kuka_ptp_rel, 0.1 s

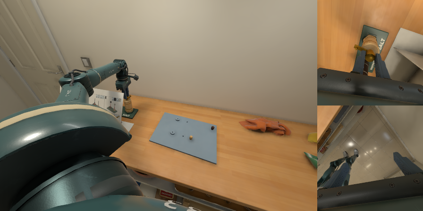R joints 134 4 110 78 41 82 110, 389 -547 1253, 0 0 -100, 0 -100 0, 110. L joints 67 78 -67 49 -94 86 -86, 381 695 1028, 1 1 -100, -83 -56 -1, 24. Torso joints 503. Base. Head 47 37. Camera 88 62 1445, 55 58 -60, 73 -68 0

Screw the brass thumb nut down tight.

R: PTP_REL {A1 0.05, A2 0.00, A3 -0.04, A4 -0.05, A5 -0.03, A6 0.08, A7 0.01}
L: PTP_REL {A1 4.07, A2 0.07, A3 -5.88, A4 -0.18, A5 1.70, A6 -0.78, A7 -11.06}
L: GRIP(15.8)
